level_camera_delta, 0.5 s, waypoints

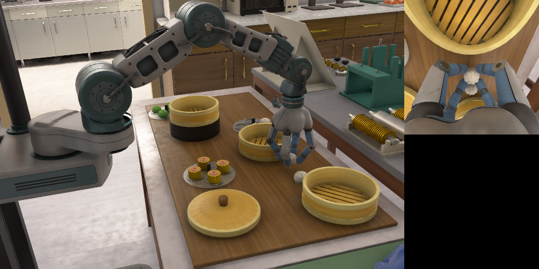R 226 538 991, 0 100 0, 89 0 -45, 32, tips 0 -26 157, 25 0 157, 0 25 157, -26 0 157. Base. Camera 1306, -2 42 91, 100 5 0

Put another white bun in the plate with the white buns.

R474450576500501500485t500504499i493500497m500493497r507500498 B500500500
